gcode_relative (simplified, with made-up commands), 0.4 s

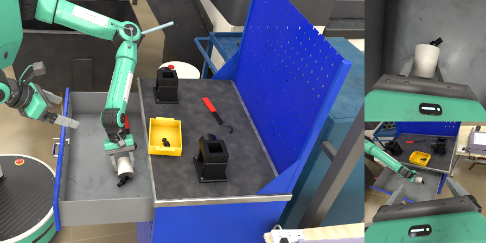R 597 -117 1148, 36 70 -62, 90 -44 2, 110. L 615 158 718, 33 -6 -94, -73 -64 -22, 58. Camera 1199 -718 1809, -31 72 -62, 87 48 13

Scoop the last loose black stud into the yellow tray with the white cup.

T1 G91 G1 X0.0 Y-0.1 Z0.0
T2 G91 G1 X-2.8 Y-16.1 Z-0.3 A-0.3 B0.3 C-12.7 S47.7
